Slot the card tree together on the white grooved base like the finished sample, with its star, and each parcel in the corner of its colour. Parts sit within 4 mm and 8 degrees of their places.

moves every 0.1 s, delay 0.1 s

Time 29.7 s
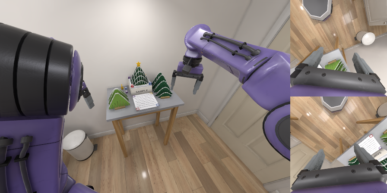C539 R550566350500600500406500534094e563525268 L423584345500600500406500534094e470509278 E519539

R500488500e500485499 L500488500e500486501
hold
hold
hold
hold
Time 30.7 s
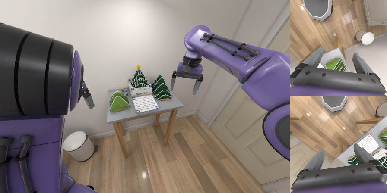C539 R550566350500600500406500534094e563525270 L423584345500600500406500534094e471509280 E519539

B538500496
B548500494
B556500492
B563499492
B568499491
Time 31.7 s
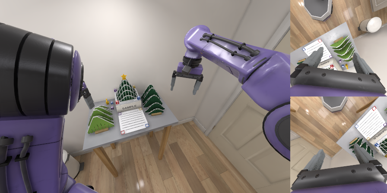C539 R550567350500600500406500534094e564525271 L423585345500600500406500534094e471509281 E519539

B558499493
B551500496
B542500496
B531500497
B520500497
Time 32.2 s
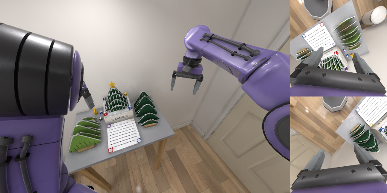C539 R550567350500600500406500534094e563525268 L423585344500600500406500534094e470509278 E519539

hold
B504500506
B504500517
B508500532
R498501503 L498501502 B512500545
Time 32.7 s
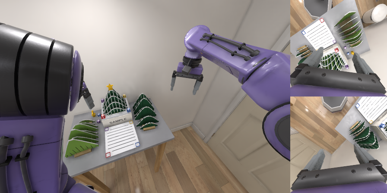C539 R550566350500600500406500534094e562525271 L423584345500600500406500534094e469509279 E519539

B516501556
B519501566
B521501573
R498499499 L498500498 B522502579
B523502583
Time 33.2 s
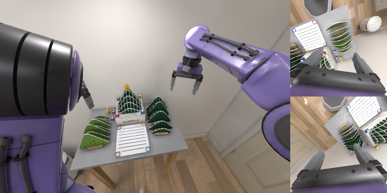C539 R550567350500600500406500534094e561526271 L423584344500600500406500534094e468509278 E519539

B523502584
B523502580
B522502577
B520501572
B518501564
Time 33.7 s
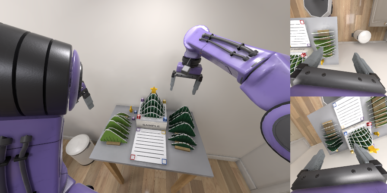C539 R549567350500600500406500534094e561526270 L423585344500600500406500534094e468509278 E519539

L501499499 B515501554
R501500498 B512501543
B509501530
L502499499 B505500516
R503499498 L503499500
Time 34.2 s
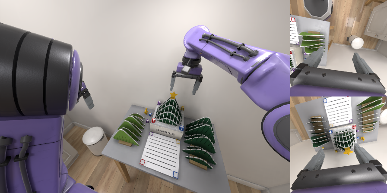C539 R550567350500600500406500534094e563525268 L423585344500600500406500534094e470509278 E519539

hold
L501499499
hold
R499500501
hold
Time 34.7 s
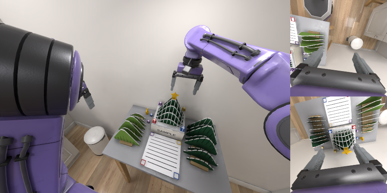C539 R550567350500600500406500534094e562525268 L423584345500600500406500534094e470509278 E519539

hold
hold
E498502
E482515
E455537
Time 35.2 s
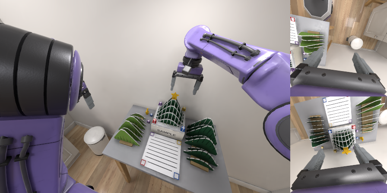C539 R549566350500600500406500534094e562525268 L423584344500600500406500533094e470509278 E519539

E431557
E424562
E442548
hold
hold
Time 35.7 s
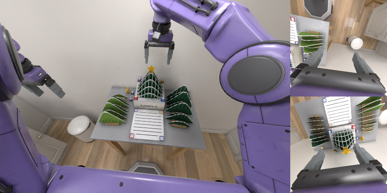C553 R512562363500600500400500504094e548521288 L393580320500600500400500504094e457505270 E502553

hold
hold
hold
hold
R508501495497507503500 L510502502497493498500
R516502490495514505500 L520504505495486495500
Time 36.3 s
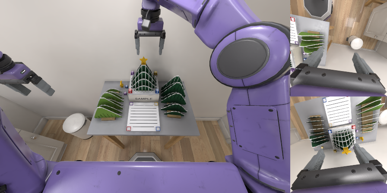C555 R508562363500600500400500501094e547520290 L390580317500600500400500501094e456504269 E500554

R523502486493520507500 L528506508493481493500
R525502486493521508500 L531505509493480492500
R525501485492521508500 L531506509492479492500
R523502485492521508500 L530506509492479492500
R522502485492521508500 L530506509492479492500e502505509
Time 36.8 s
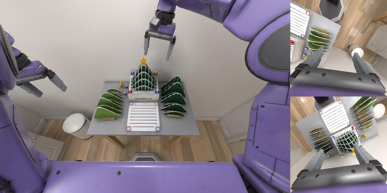C555 R518563357486599491406490534094e559513285 L403582321513599490405509469094e457506273 E500554

R523502486492521508500 L530506509493479492500
R523503487492521508500 L531505509493479492500
R524504487492521508500 L531505510493479492500
R523506486492521507500 L531505510492480492500
R523507486492521507500 L530506510492480492500
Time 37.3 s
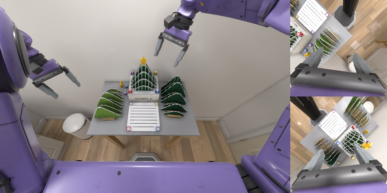C555 R528565351470595487424485563094e570508278 L417585325528595485422514440094e457508275 E500554

R523509487492521507500 L529506510492479492500
R523511487492521508500 L530505510493479492500e499502503
R524513488492521508500 L530505511493479492500
R524515487492521508500 L531505511493479493500
R524517488492521508500 L531505511492479492500
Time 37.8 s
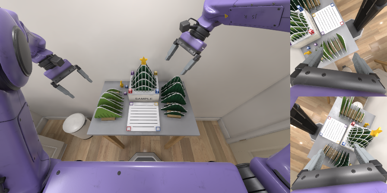C555 R539570345455588488450487586094e581506271 L430587329543589486446513417094e456508277 E500554

R523520488492521508500 L530505511492479492500
R523524488492521507500 L529505511493479492500
R524528488492521507500 L529505511493479492500
R524532488492521507500 L530504512493479492500
R524535489493520507500 L530504512493480492500e493496497
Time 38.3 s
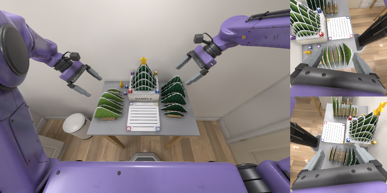C555 R549580340442581494482494598094e591507265 L443590334557582492477507403094e455508277 E500554

R520533490494518506500 L528504511493481493500
R516528492495514505500 L523504509494483494500
R509517495497509503500 L514503506496489496500
R505508498
L501500501
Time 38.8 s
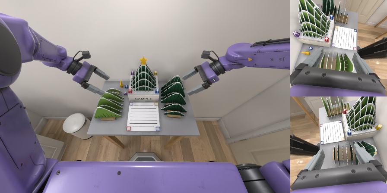C555 R555591337435576501501500600094e596509263 L452591338564577499499500400094e453507276 E500554

hold
hold
hold
hold
R500512501499501497460
R500525501499503493460
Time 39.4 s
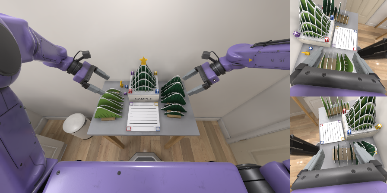C555 R555592337436577501502500600092e596509263 L452591338564576499499500400094e453507276 E500554

R500540502499505488460
R500546502499507486460
R500542502499506487461
R500531501499505491500
R501517501500502495500
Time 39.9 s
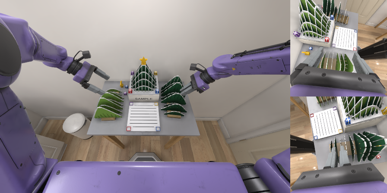C555 R556609338451587504510501600013e588508270 L452591338564576499499500400094e453507276 E500554

hold
hold
hold
hold
R500515500500501500500
R500531500
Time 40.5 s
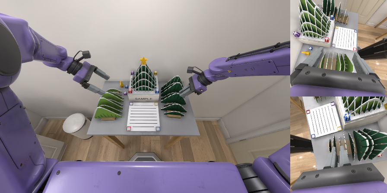C555 R556611338452588504510501599013e587509272 L452591338564576499499500400094e453507276 E500554

R501549499
R501555500
R501554500
R500546500
R500534499
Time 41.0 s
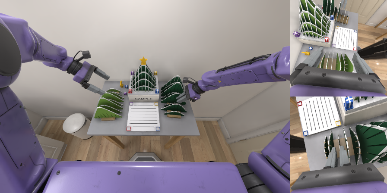C555 R556632338452588504511501599013e591519284 L452591338564576499499500400094e453507276 E500554

R500524499
R500513499
R500506500501500499487
R500501502
R500500502
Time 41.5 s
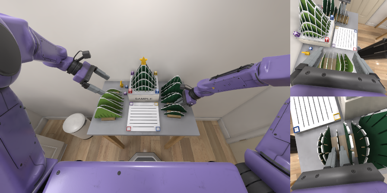C555 R556640338452588505511500599002e592523288 L452591338564576499499500400094e453507276 E500554

hold
hold
hold
hold
hold
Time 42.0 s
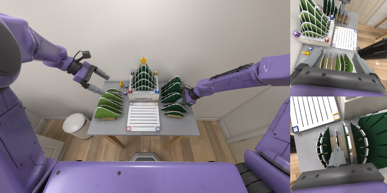C555 R556640338453588505511500599001e592523288 L452591338564576499499500400094e453507276 E500554

R500488500
R500476500
R500464500
R499459500
R498456500
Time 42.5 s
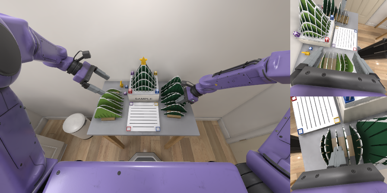C555 R556630338453588505511500599001e590517282 L452591338564576499498500400094e453507276 E500554

R496455500
R492457500
R487458501
R480462501499499500500
R471467501499498500500
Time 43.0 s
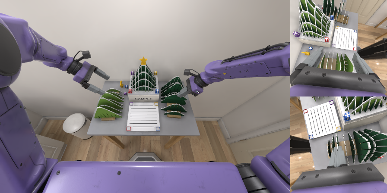C555 R552611339453588505511500599001e584508272 L452591338564576499498500400094e453507276 E500554

R458478502500497499500
R445488503500497499500
R437502503500497499500
R434513502500497499500
R435521502500497499500
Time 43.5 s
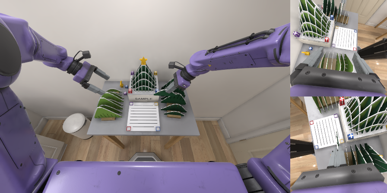C555 R529607340455589502506500600001e571506275 L452591338564576499499500400094e453507276 E500554

R437526502500497499500
R442533502501497500500
R449540502501497500500
R464547502
R478549502
